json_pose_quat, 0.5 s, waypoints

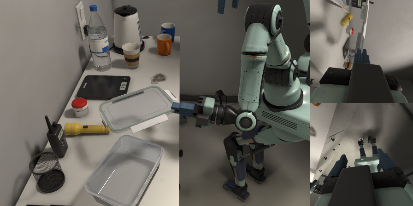R 292 58 277, 0 0 -100, 0 -100 0, 94. L 51 620 148, 85 52 -3, 2 2 100, 4. Camera -426 1108 726, 59 -50 -63, -65 -76 -2
{"right": {"position": [0.292, 0.058, 0.277], "rotation": [0.000, -1.000, 0.000, 0.000], "gripper": 0.094}, "left": {"position": [0.051, 0.620, 0.148], "rotation": [0.342, 0.347, 0.627, 0.608], "gripper": 0.004}}

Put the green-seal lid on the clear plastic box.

{"left": {"position": [0.008, 0.717, 0.135], "rotation": [0.168, 0.176, 0.701, 0.671], "gripper": 0.000}}
